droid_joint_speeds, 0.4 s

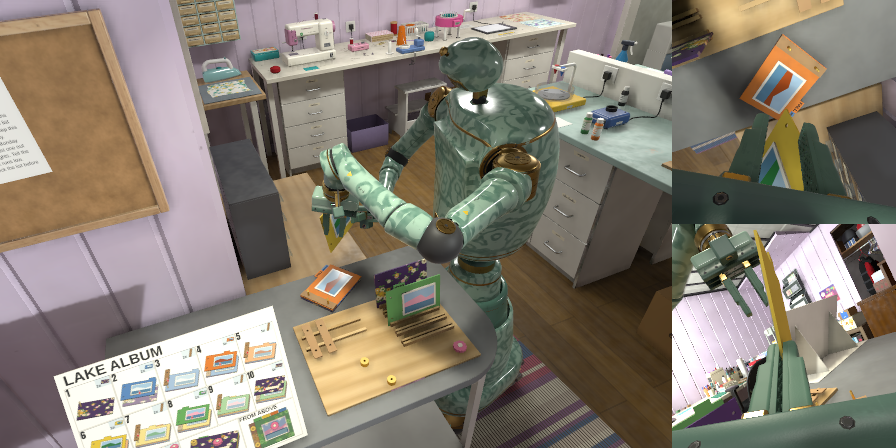R joints 32 33 -72 107 -107 -36 -8, 430 23 166, 57 73 38, 82 -52 -22, 1. L joints 94 43 -72 102 131 -120 -9, 499 189 258, 10 -12 -99, 94 -30 13, 28. Torso joints 342. Base. Camera 566 1094 936, -7 -81 -59, -99 13 -7

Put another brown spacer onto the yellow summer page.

[-0.50, -0.38, 0.37, 0.12, 0.93, 0.23, -0.60, 1.00, -0.31, 0.12, -0.04, -0.24, -0.36, 0.19, -0.04, 0.74, 0.002, 0.000, 0.000, 0.000]
